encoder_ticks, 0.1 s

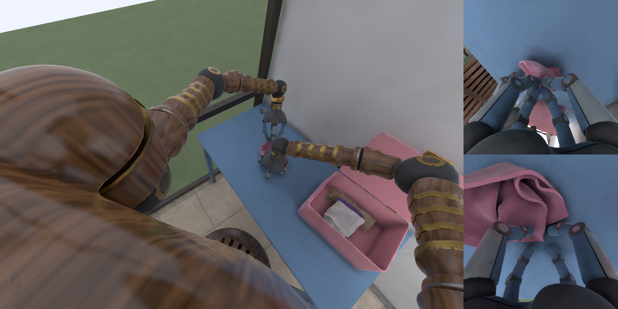R joints 7 75 -119 90 -116 61 85, 587 112 815, 14 3 -99, -97 -18 -14, 48, tips 0 -34 179, 34 0 179, 0 34 179, -34 0 179. L joints 28 76 -110 54 116 -81 -134, 721 189 894, -41 -28 -87, 80 35 -49, 8, tips 0 16 178, 14 0 180, -1 -11 179, -11 -1 180. Torso joints 459. Base. Head 35 58. Camera 96 42 1685, 43 30 -85, 57 -82 0
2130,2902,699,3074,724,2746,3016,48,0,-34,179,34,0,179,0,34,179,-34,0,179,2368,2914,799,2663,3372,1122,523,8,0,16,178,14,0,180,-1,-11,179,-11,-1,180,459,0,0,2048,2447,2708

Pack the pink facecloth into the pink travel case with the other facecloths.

2129,2898,697,3068,721,2743,3015,48,0,-34,179,34,0,179,0,34,179,-34,0,179,2368,2914,799,2661,3372,1122,523,0,0,9,175,-1,0,172,0,2,172,2,0,172,459,0,0,2048,2446,2708
